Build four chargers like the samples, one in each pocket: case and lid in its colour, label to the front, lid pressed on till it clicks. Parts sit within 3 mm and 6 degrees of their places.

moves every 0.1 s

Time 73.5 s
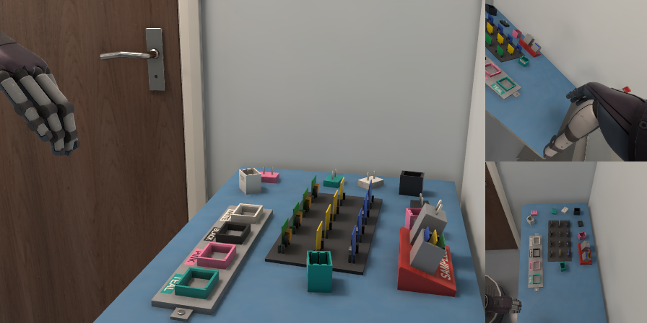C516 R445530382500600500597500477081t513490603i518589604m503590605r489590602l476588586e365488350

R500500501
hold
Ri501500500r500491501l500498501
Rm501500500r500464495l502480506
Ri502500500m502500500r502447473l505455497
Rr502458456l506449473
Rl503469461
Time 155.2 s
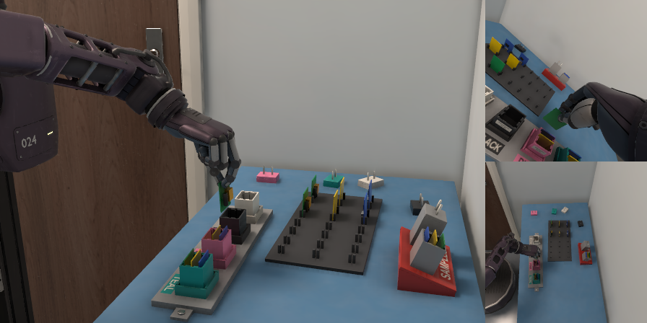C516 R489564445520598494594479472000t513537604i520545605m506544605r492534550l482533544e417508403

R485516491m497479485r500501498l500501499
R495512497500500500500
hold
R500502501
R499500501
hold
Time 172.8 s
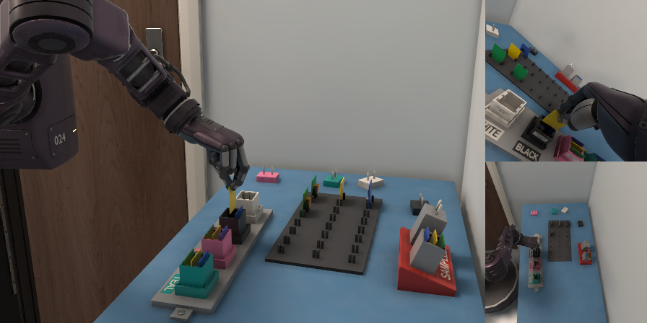C516 R494571462517599495593483468000t512536604i520543605m505544605r492535548l482534543e445501414

R500503501501504501500
R499506501501503501500
R499510501
R499514501
R500517501
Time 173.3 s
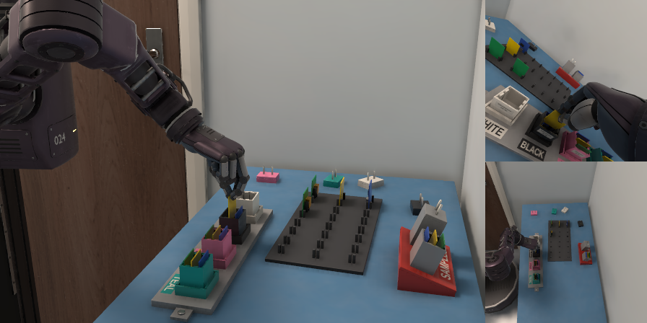C516 R494575462515599496592484464000t512536604i520543605m505544605r492535548l482534543e447503415

R500517501e508509503
R500515501
R499508501
R499503501
hold
hold
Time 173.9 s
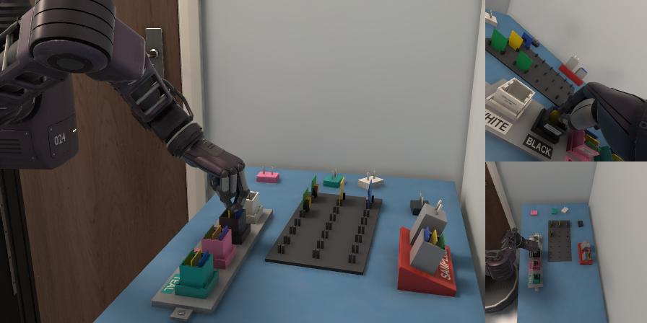C516 R494581462515599496592484464000t512536604i520543605m505544605r492535548l482534543e450506416

Rt506531482i494482491m499484491r500501499l500501499
R500498501t502511495i498494497m500494497r500501500l500500499
Rt500499500i500501500m500501500r500499500l500500501
R500497501t500497500i500503500m500503500r500499500l500499501
R499496501t500497500i500504500m500505500
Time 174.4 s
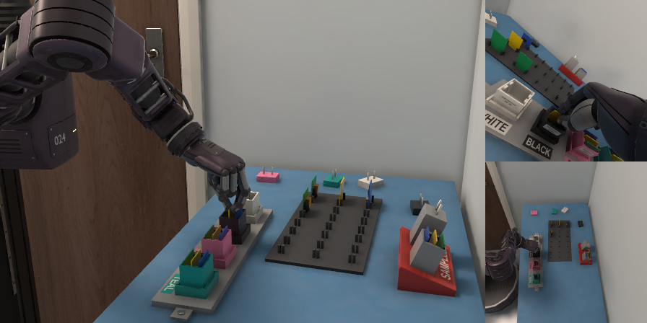C516 R494580463515599496592484464000t512533604i521544606m505546605r492535548l482535543e450506416

R499494501m500503500
R499491501t500498500i500504500m500501500r500500501
R501488502t500495500i500506500m500503500r500499502l500500502
R511482509r500499505l501499503
R522478518m500503500r500500503
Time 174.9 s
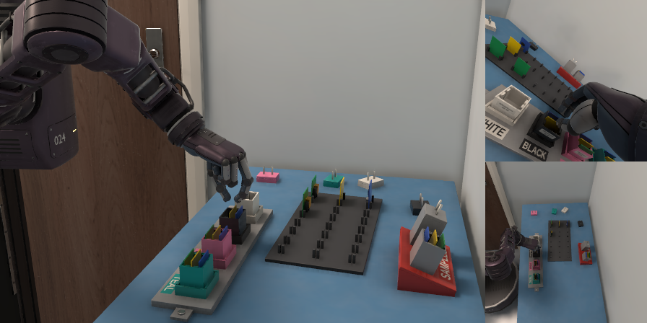C516 R495575463515599496592484464011t512528604i520552605m505551605r492533550l482534545e449503416

R534482527499499501500t500498500r500500502l501498503e516487528
R540490532r500501503e522493534
R544498534500498501500l500500501e526501537
R544503534r500500503l500500501e526508537
R543510533500498500500e526513537
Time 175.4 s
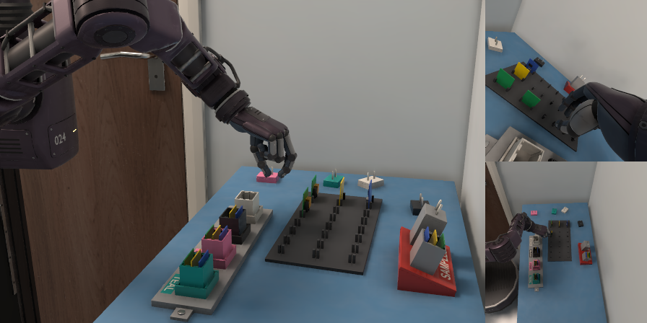C516 R515571478513599496593486466014t512526604i520553605m505552605r492534554l482532548e459501433

R539516531l500500501
R529519523499499500500
R517519514l500501501
R507513506
hold
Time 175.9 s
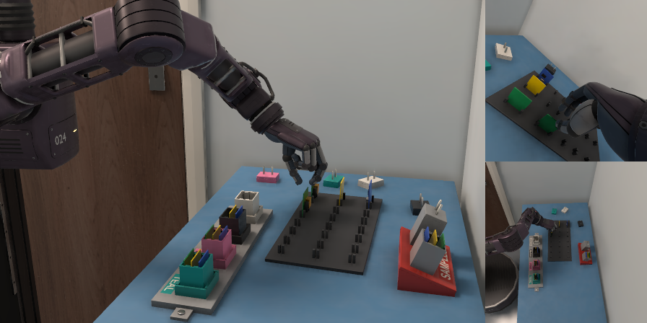C516 R527579488512599495594487467014t512526604i520553605m505552605r492534555l482533550e468509445

hold
hold
R499508501
R499515501t500504500i500494500m500496500
R499514501
